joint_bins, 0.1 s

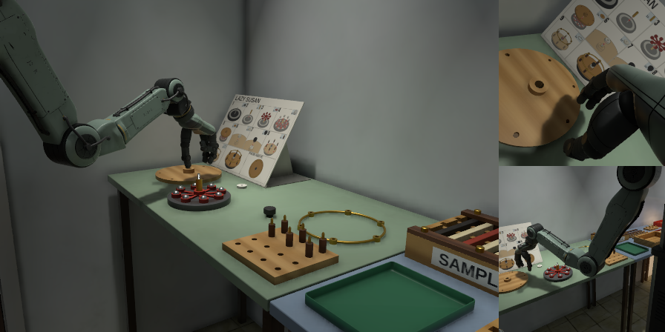R joints -19 21 94 -4 -78 6, 676 213 77, 1 -1 -100, 97 22 1, 67, tips 20 14 149, 31 99 150, 8 101 150, -13 48 79. Torso joints 610. Base. Camera -20 -947 380, 60 77 -23, 79 -62 1

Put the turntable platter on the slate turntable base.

124 136 117 132 130 122 149 128 126 128 128 130 127 129 129 128 128 128 128 128 128 128 128
